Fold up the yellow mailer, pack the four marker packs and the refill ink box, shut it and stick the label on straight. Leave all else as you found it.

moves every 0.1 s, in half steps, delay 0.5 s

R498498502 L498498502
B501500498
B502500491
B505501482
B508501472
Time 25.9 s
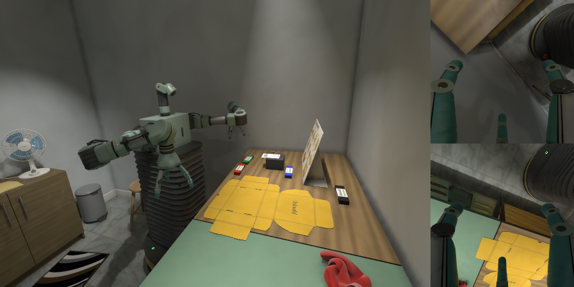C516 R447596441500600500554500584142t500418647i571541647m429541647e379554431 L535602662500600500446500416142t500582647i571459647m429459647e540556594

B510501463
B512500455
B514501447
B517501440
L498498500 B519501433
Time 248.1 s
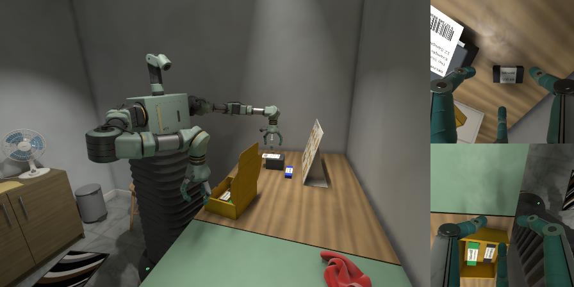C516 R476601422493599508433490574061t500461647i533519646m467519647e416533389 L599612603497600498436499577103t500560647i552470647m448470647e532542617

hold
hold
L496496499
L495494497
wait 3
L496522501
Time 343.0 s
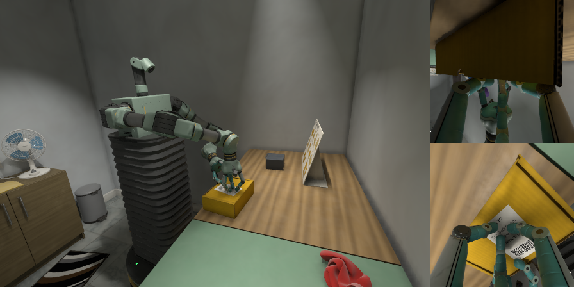C516 R513617461503600498408504539018t500483644i513511644m484506644e449531440 L507614483539537416571546554034t500525647i522487647m479488647e498583600

R483480469524508489500t500501502i500499502 L510466531526504515500t500512500m489494500
R481480455535512483500 L505466536535506523500
R479482449539514482500t500508496i490494495m510494495 L501466536542506526500
R478484445541514481500t500502500i498499500m502499500e423530426 L504468538544506526500
R481484447541512481500t500505498i494496497m506497497e430534437 L506468538544506526500
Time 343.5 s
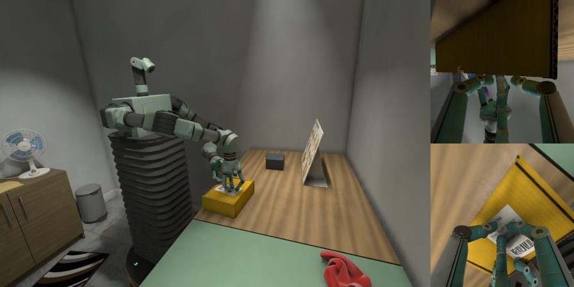C516 R512616461503600499408503539021t500482646i516510646m484509646e449530439 L508612485539539417570546554042t500529647i525485647m475486647e500580602

R481486447541512481500t500509496i490494494m510494494 L508470537544506528500
R481488449539512482500t500498501i502501501m498501501 L510470537544506528500
R486502462530510488500m495503504 L512470536546506527500
R491514477i506504504m494504504 L513470534546506527500
R494524493507502496500t500498501 L515468534546506527500
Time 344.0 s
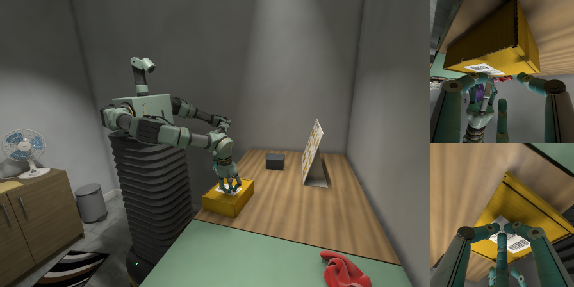C516 R509613452515596523412502547010t500487645i511506645m489506645e435534424 L509607492528564429565542563059t500538647i533481647m467481647e511560601

R496526499 L517470533544506528500
R496520501 L519470533544506526500
L519470531544506526500
L518470529546506525500
Ri505501502 L518472527544504526500
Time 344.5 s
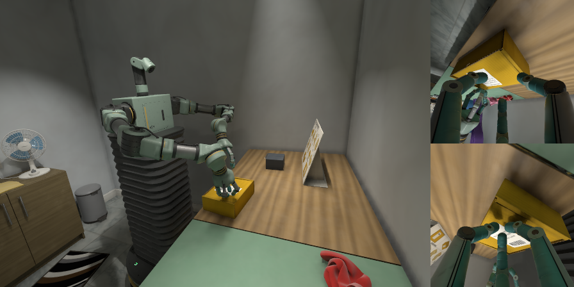C516 R507614446524589539415500552013t500485646i512507646m488507646e426540417 L511603499514584448561534571059t500538647i533481647m467481647e517543598

Ri506501503 L512478520533504520500
Ri507502503
Ri507502504 L501492506507500505500
Ri508502504
Ri509502504
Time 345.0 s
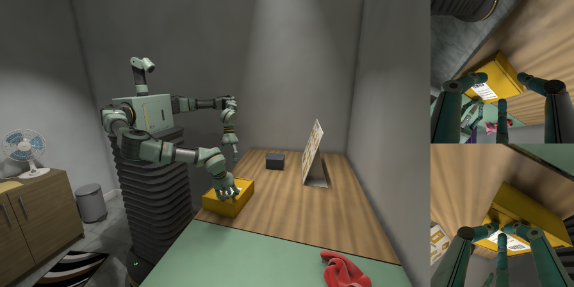C516 R507616446525589539415500552011t500485646i509507645m487508647e425543418 L515598507495597478559521578059t500538647i533481647m467481647e520526588

Ri510502504
Ri510502505
Ri511502505
Ri512503505
Ri513503505 L498500502
hold
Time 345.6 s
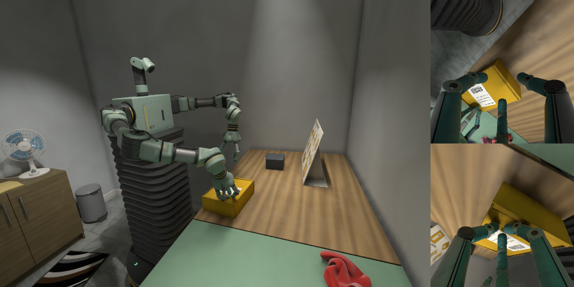C516 R507616446525589539415500552012t500485646i510507645m487508647e425543418 L516596508490598486558517579059t500538647i533481647m467481647e520523586

Ri514503505
Ri514503506
Ri515503506 L498498500
hold
Ri516503506
Ri516504506 Lt500502501i502499501m498499501
Lt500513503i511493503m489493503
Ri517504506 Lt500528503i525485503m475486503
Lt500535500i532481500m470482500
Ri518504506 Lt500528497i527484496m473484496
Lt500516497i516491496
Lt500510498
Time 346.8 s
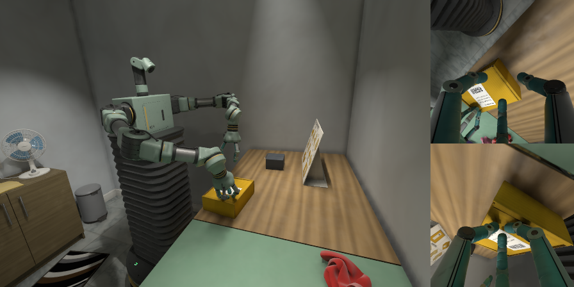C516 R507616446525588540415501552012t500485646i511507646m487508647e425542418 L516596509490598486558517579062t500539647i534481647m466481648e520524586

Ri519504506
Ri519505506 Lt500502499
Lt500499500
Ri520505506 L497500496t500490500i493504500m508505500
R496510501 L494502489t500487500i490506500m511506500
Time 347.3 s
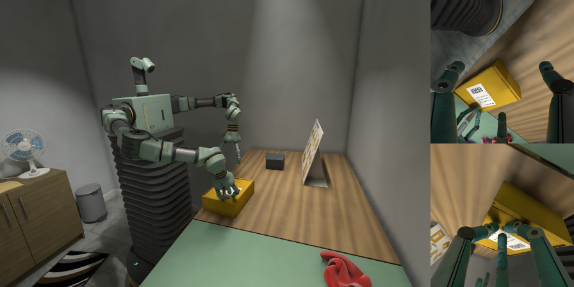C516 R507616446525588540415501552013t500485646i511507646m487508647e425542418 L516596509490598486558517579142t500581647i570459647m430460647e520524586

L490506482t500489500i490506500m510506500
Ri520505506 L487508478t500492500i491505500m510506500
L487510476t500494500i491505500m510506500
Ri521505506 L487510476t500495500i491505500m510506500
L487510476t500494500i491505500m510506500
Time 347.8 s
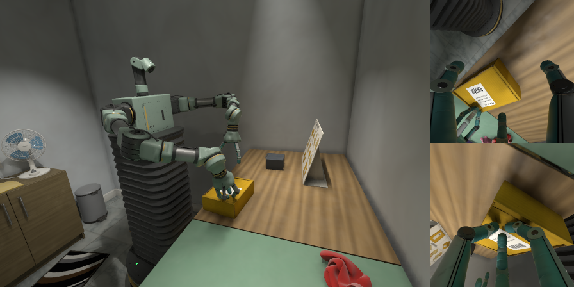C516 R508615446525588540415501552013t500485646i512507646m487508647e425542418 L516596508490598486558517579132t500574647i564463647m437463647e520524585

L487510476t500493500i491506500m510506500
L487510476t500492500i490506500m510506500
L487510476t500492500i490506500m510506496
Ri522505506 L487510476t500492500i490506496m510506492
L489510476t500491499i490506490m511506487
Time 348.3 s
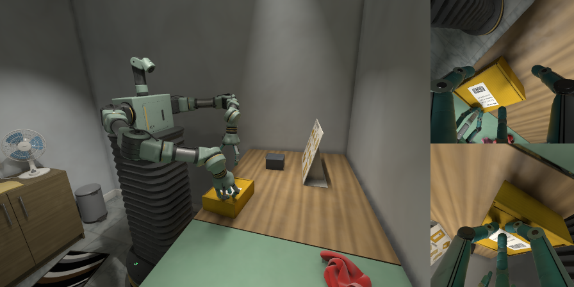C516 R508615446525588540415501552013t500485646i512507646m487508647e425542418 L514598504490598486558517579105t500564647i552470647m450471647e520525581

L489510476t500492500i489506487m510506490
L489510476t500489494i490505490m508505494
L487510476t500488491i495503495m503502498
Ri522505506 L487510476t500489488i497502498m503502499
L487510476t500488491i497502499
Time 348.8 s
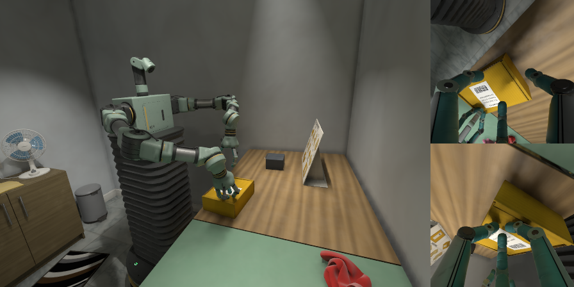C516 R508615446525588540415501552013t500485646i512507646m487508647e426542418 L511601499490598486558517579069t500550647i535480643m468482639e520527575

Ri523505506 L487510478t500493498i497502499m503501499
L487510476t500500503i494504497m506503497
L487510476t500504501i499500500m500499500
L487510476t500499497m499499501
L487510476t500496496
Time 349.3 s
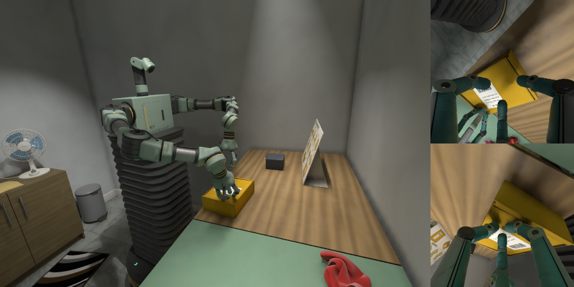C516 R508615446525588540415501552013t500485646i512507646m487508647e426542418 L509603494490598486558517579043t500532635i525486633m476486633e519528571

L489510476
L489510476t500497499
Ri523506506 L487510476m499500500
L487510478
Ri524506506 L487512478
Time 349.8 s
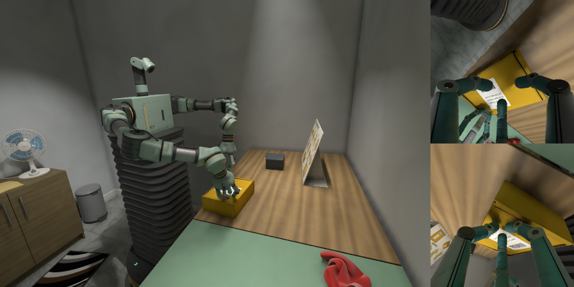C516 R508615446525588540415501552014t500485646i513507646m487508647e426542418 L507606489490598486558517579039t500530634i523487632m477487632e518530566

L487512478
L490514480
L488516480
L488518482
L489520484
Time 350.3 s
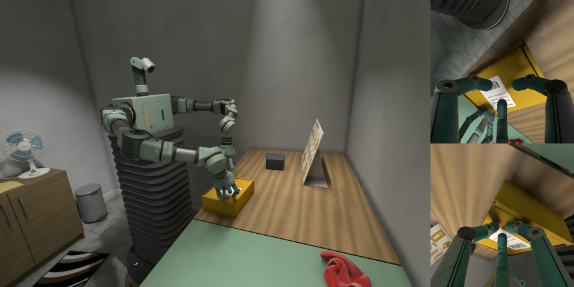C516 R508615446525588540415501552014t500485646i513508646m487508647e426542418 L505608485490598486558517579038t500527633i523486632m477486633e517532561

L489520486
L489522486
Ri524505506 L491522486
L491522486
L492518489
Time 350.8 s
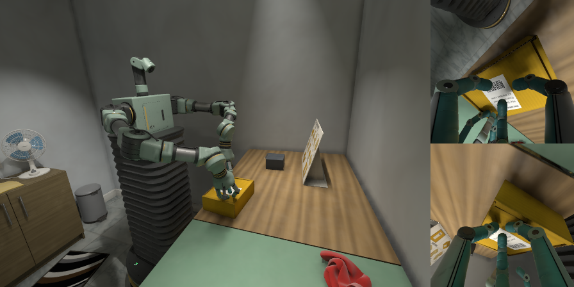C516 R508615446525588540415501552014t500485646i513508646m487508647e426542418 L503611481490598486558517579038t500527633i523486632m476486633e516534557

hold
hold
hold
L500498500
hold
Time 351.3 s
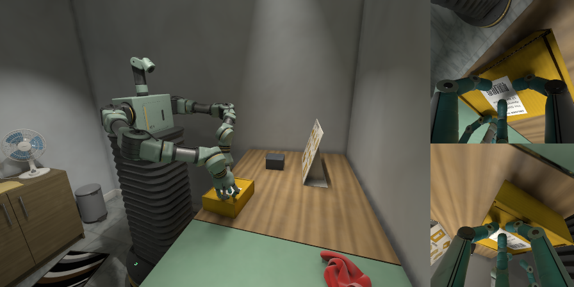C516 R508615446525588540415501552014t500485646i513508646m487508647e426542418 L501616478490598486559517579038t500527633i523486632m476486633e514538553

hold
L498500500
L498504500
L498508500
L500510500
Ri525506506 L500510500
L500510502
L498510502
L498510502
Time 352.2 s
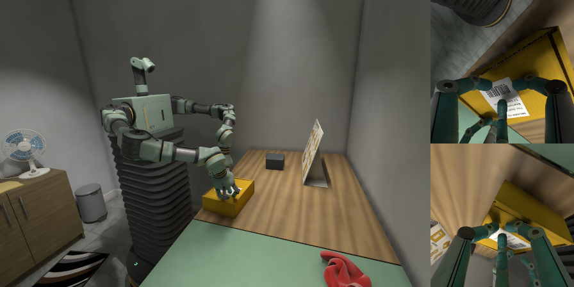C516 R508615446525588540415501552014t500485646i513507646m487508647e426542418 L501617478490598486558517579038t500527633i523486632m476486633e514539553

L498508502
hold
hold
hold
L498502498505500497500t500501501
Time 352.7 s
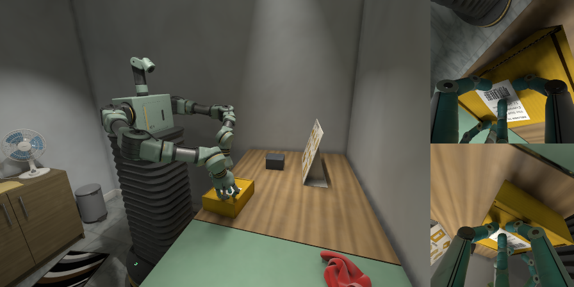C516 R508615446525588540415501552014t500485646i513508646m487508647e426542418 L501619478490598486559517579038t500527633i523486632m476486633e513541553

L495504495514500491500
L492506491518500488500
Ri524506506 L492504489t500502502
L490502490507500494500
L490502490
L490502490
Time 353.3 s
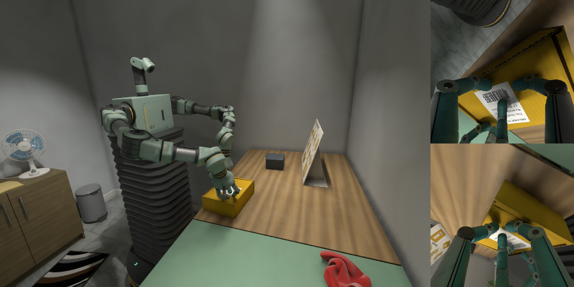C516 R508615446525588540415501552014t500485646i513507647m487508647e426542418 L501620478491599487559516579037t500526632i523486632m476486633e513540551

L490502490t500500501
L489502488t500499501
L487502488
L487504488t500497500
Lt500495500
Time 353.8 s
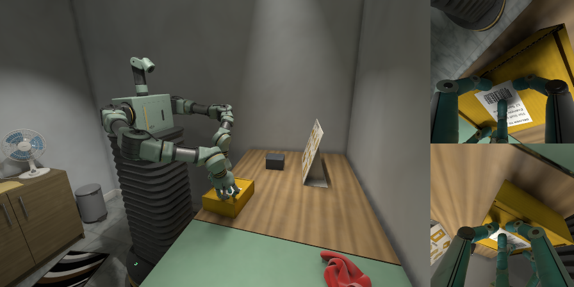C516 R508615446525588540415501552014t500485646i513507647m487508647e426542418 L500621477496600494559507580038t500528633i523486632m476486633e511539546

Ri522507506 L490504492t500494499
Ri521507506
Ri520507506 Lt500494499
Ri520508506
Ri519508506 Lt500493499
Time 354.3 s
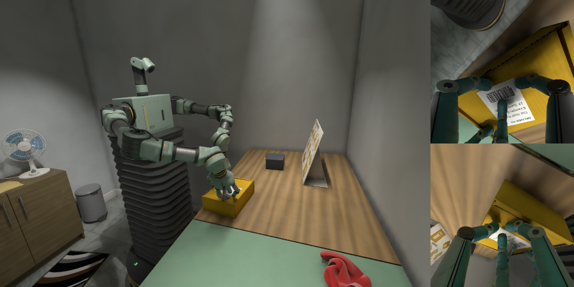C516 R508615446525588539415501552015t500485646i515507647m487508647e426542418 L499620475496600495559506580040t500530633i523486632m476486633e510539544

R494516501
R496518503i518508506 Lt500492499
R497520505 L492504491t500492498
R497522505i518508506 L490504490
R497524507i518508506 L489504486
R498522509 L487504484t500491497
R500522510i518508506 L486504482
R500522512i518508507 L486504482
R501522514 L486504482t500489496
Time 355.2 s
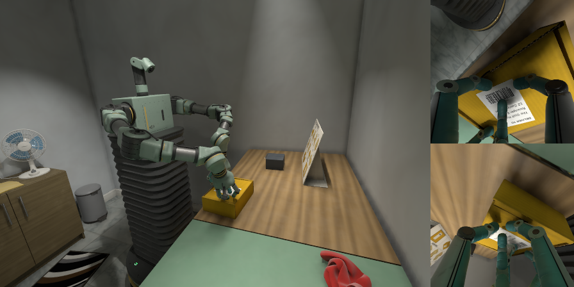C516 R508615446525589539415501552015t500485646i515507647m487508647e426542418 L499620475497600495559506580039t500529634i523486632m476486633e510539543

Lt500487496
Lt500497499
L498498500t500504502
Ri522509508 Lt500507502
Ri522510508 Lt500507502
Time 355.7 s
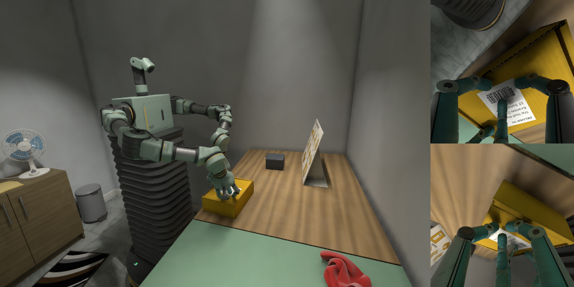C516 R508615446525589539415501553014t500485646i514507646m487508647e426543418 L499620475497600496559505581040t500531634i523486632m476486633e509539543

Ri523510508 Lt500506502
Ri523511508 L503494505t500505502e502490500
L507486513t500505502e506488507
R498508511i524512508 L517474535t500511503i507496503m493496503e518478529
R498492509 L532462565t500513508i515492513m486492513e533470561
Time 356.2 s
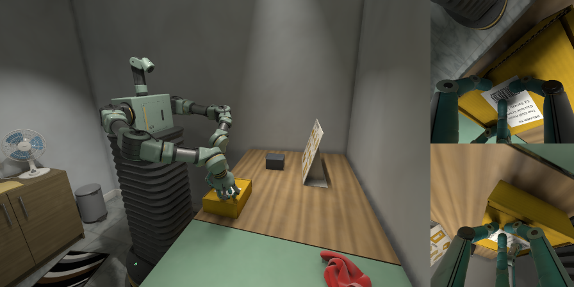C516 R508616446525589539415501553012t500485646i511506645m487508647e426543418 L497621472496600494559507580035t500523631i523486632m477487632e509539541

R497484517495498505500t500491500i532517506m493504500 L546452593t500518513i514492512m486492512
R495488534482496510500t500489500i534519503m490505500e530466514 L549446610t500512510i512493509m488493509
R492494551470494514500i532519501 L547440617
R490500561461492518500i526516500m495503500 L543438618
R491504565459492521500i518513500 L541438618
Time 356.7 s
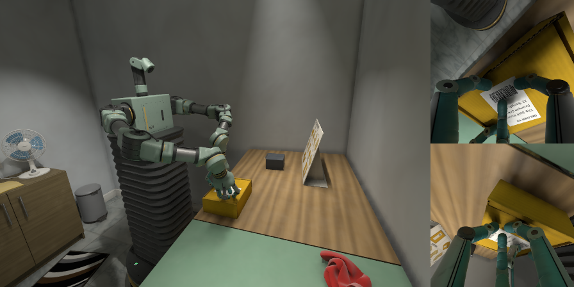C516 R508616446525589539415501553013t500485646i512506646m487508647e426543418 L498619474496600495559507580042t500531634i524486633m475486633e510537543

R493506565459494521500i510510500 L541440618
R495506564459494521500i503506501 L541438618
R495504564459494521500i495502501 L541438618
R497508554465494517500i490498500 L532448597
R497522535i483490498 L520464565
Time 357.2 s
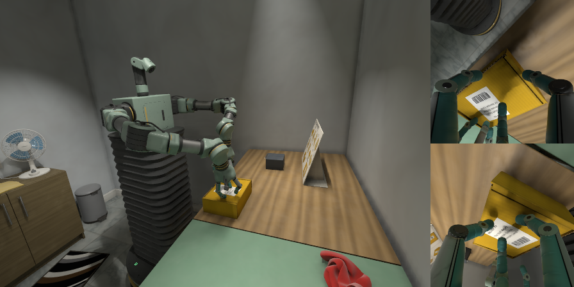C516 R508613452519594529414502550044t500474646i536517649m478512647e431535421 L507609493496600494559507580079t500548647i541476646m459476646e518529563

R497530517i484489497e528512539
Ri488491498e514518520
R498512498t500497500i493495499m497502500
R500500498i493496499
R493492504t500497500i493496499
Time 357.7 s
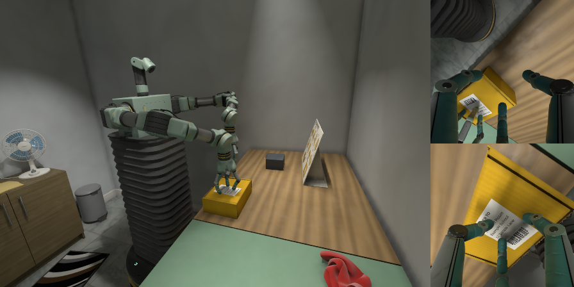C516 R507615464504600501411503545048t500474646i538523649m477513647e447527436 L515597517496600494559508580080t500548646i541476646m459476646e520520590

R479488515t500497501i494496500m498503501
R469494519i498498500m497502501
R472510514t500499500i501500500m499501500
R481520508i502501500m500499500
Rt500501500m501499500
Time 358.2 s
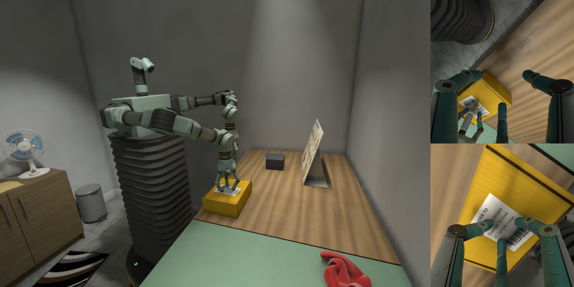C516 R507617465502600498411503545041t500473646i526516646m476513646e448527439 L516596520496600494559507580080t500548646i541476646m459476646e520520591

R494510499t500498500i505503501m498502501
R496500499t500498500i505504501m497503501
R488492502i506504501
R474488512t500498500i506504501m496504501
R468494515i505504501
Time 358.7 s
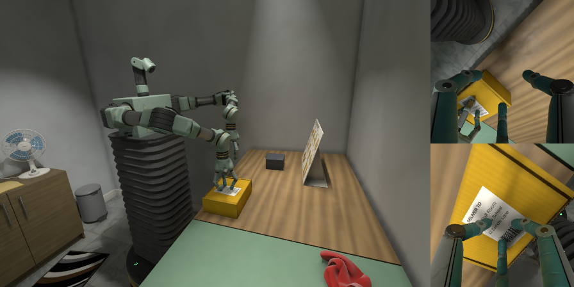C516 R504617467503600498411504545042t500470647i524513646m474515646e447526437 L516596520495600494559507580080t500548646i541476646m459476646e520519591

R474510513i501501500m499501500
R485520507t500501500i498499500m501499500e506510507
R493518504e506516507
R496502501t500497500i501501500m497502500e507502507
R500478498i501502500
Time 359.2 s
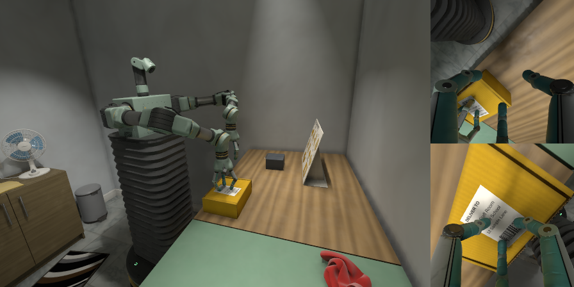C516 R503617468502600498411503545049t500468646i528516647m472516647e447526436 L516596520495600494559507580080t500548646i541476646m459476646e520520591

R496444493t500490500i506506500m491507500
R491406486t500484500i512509500m485510500
R473396467t500488500i510506500m490506500
R449416439t500494500
R431446412
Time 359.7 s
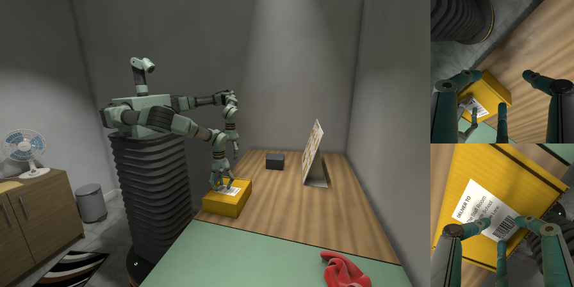C516 R500617469502600498411503545051t500467646i531516646m471516646e446524436 L516596520496600494559507580080t500548646i541476646m459476646e520520591

R421466396e414478422
R416476391e407480423
R416478389
R414478391
R414478391
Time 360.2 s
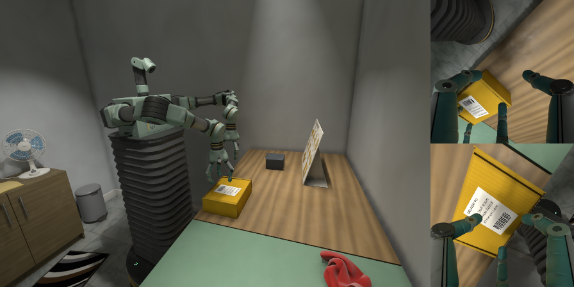C516 R497603465503600498411503545080t500452646i541524646m458524646e442515431 L516596520495600494559507580080t500548646i541476646m459476646e520519591

R426482409
R451488441
hold
hold
R498496500
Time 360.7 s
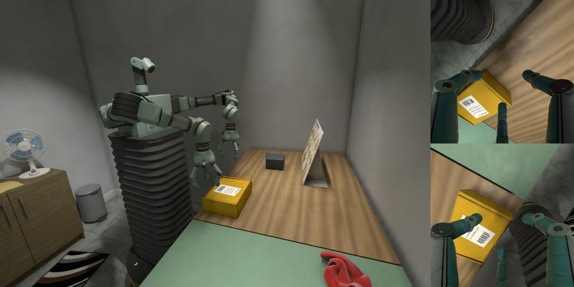C516 R480598442503600499411503545080t500452646i542524646m458524646e419510413 L516596520495600494559507580080t500548646i541476646m459476646e520519591

hold
hold
hold
hold
R496498499
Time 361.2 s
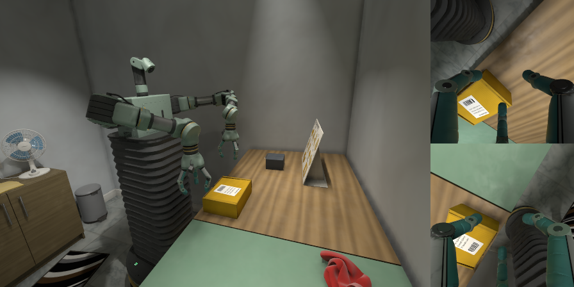C516 R473596432503600499411503545080t500452646i542524646m458524646e411510409 L516596519495600494559507580080t500548646i541476646m459476646e520519591

hold
hold
hold
hold
hold
hold
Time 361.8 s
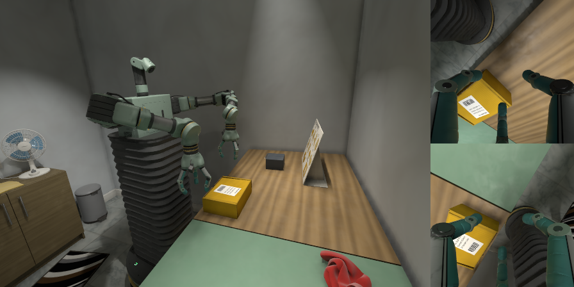C516 R473596432502600499411503545080t500452646i542524646m458524646e410510409 L516596520495600494559507580080t500548646i541476646m459476646e520519591

hold
hold
hold
hold
hold
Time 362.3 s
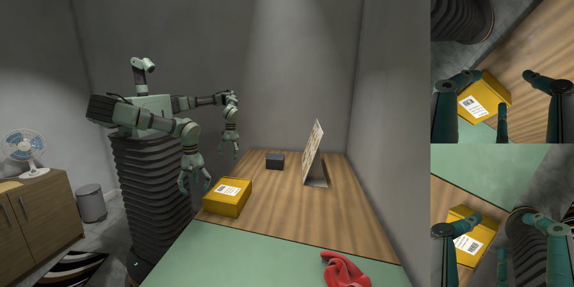C516 R473596432502600499411503545080t500452646i542524646m458524646e410510409 L516596520495600494559507580080t500548646i541476646m459476646e520519591

hold
hold
hold
hold
hold
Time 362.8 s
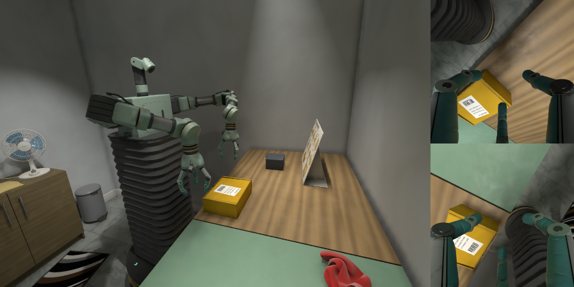C516 R473596432502600499411503545080t500452646i542524646m458524646e410510409 L516596520495600494559507580080t500548646i541476646m459476646e520519591

done
